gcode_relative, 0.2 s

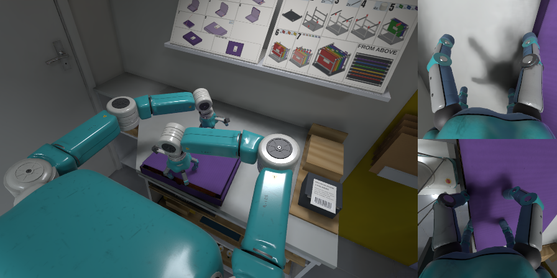R 381 52 64, 22 2 -97, 74 -65 16, 71, tips 0 -41 124, 43 0 122, 0 43 122, -40 0 125. L 673 71 48, 35 -11 -93, -64 -75 -15, 126, tips 0 76 122, 73 0 123, 0 -72 124, -77 0 122. Base. Camera -29 -230 678, 68 31 -67, 46 -89 6

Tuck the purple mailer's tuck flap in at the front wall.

T1 G91 G1 X-0.2 Y0.1 Z-3.9 A-0.6 B5.4 C0.0 S50.7
T1 M100 (thumb) 0.0 0.4 -1.1
T1 M100 (index) -1.3 0.0 0.4
T1 M100 (middle) 0.0 -2.3 0.7
T1 M100 (ring) -0.9 0.0 -0.2
T2 M100 (thumb) 0.0 -1.0 0.7
T2 M100 (ring) 2.7 0.0 1.0
